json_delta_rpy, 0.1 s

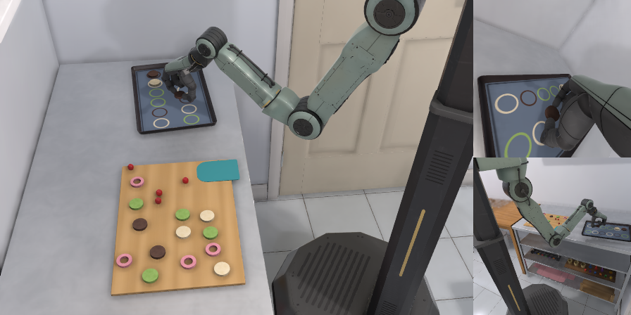R 674 9 848, 2 0 -100, 97 -23 2, 17, tips 23 30 128, 23 79 130, 8 53 85, -14 49 76. Base. Camera -112 1126 1796, 35 -66 -67, -89 -46 0

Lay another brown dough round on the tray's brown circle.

{"arm": {"position": {"x": 11.2, "y": -19.6, "z": -0.2}, "grip": 0.14}}
